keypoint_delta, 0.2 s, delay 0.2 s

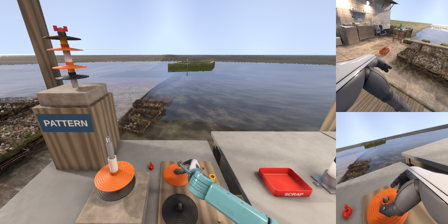R 64 518 530, -58 61 54, 69 0 73, 36, tips 15 12 124, 15 81 126, 6 44 74. L -485 188 66, -54 70 46, 65 0 76, 96, tips 15 12 123, 21 -106 124, 4 -106 125. Base. Head -16 23. Camera 604, 0 39 92, 100 0 0

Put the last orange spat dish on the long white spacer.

R517521508498501499505501505t500500500i500500500m500500500 L500500500 B500500500 E501500
